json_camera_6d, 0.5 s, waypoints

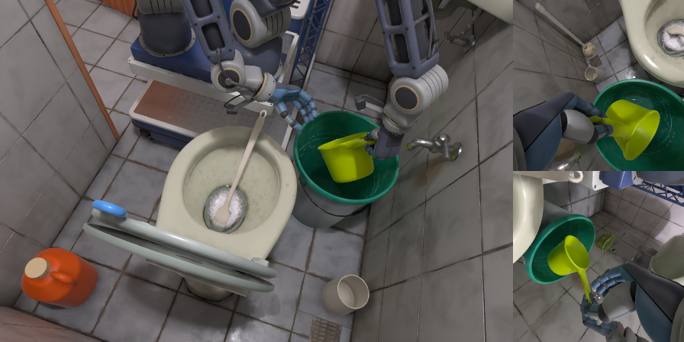R 110 -116 764, 60 79 13, 61 -55 58, 29, tips 13 19 105, 18 60 105, 3 60 105, -10 60 102. L 273 -68 778, -10 -13 99, -11 -98 -14, 3, tips 14 -30 105, 17 -47 106, 2 -45 105, -11 -41 102. Camera 1165, 10 -47 -88
{"right": {"position": [0.110, -0.116, 0.764], "rotation": [-0.527, 0.269, 0.806, 0.606, -0.547, 0.578], "gripper": 0.029, "thumb": [0.013, 0.019, 0.105], "index": [0.018, 0.060, 0.105], "middle": [0.003, 0.060, 0.105], "ring": [-0.010, 0.060, 0.102]}, "left": {"position": [0.273, -0.068, 0.778], "rotation": [-0.989, 0.120, -0.080, -0.108, -0.984, -0.143], "gripper": 0.003, "thumb": [0.014, -0.030, 0.105], "index": [0.017, -0.047, 0.106], "middle": [0.002, -0.045, 0.105], "ring": [-0.011, -0.041, 0.102]}}

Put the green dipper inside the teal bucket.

{"right": {"position": [0.110, -0.116, 0.764], "rotation": [-0.527, 0.269, 0.806, 0.606, -0.547, 0.578], "gripper": 0.029, "thumb": [0.013, 0.018, 0.105], "index": [0.018, 0.061, 0.105], "middle": [0.003, 0.060, 0.105], "ring": [-0.010, 0.060, 0.102]}, "left": {"position": [0.266, -0.025, 0.888], "rotation": [-1.000, 0.010, -0.006, -0.008, -0.985, -0.173], "gripper": 0.000, "thumb": [0.017, -0.061, 0.089], "index": [0.016, -0.028, 0.097], "middle": [0.003, -0.036, 0.101], "ring": [-0.011, -0.041, 0.102]}}
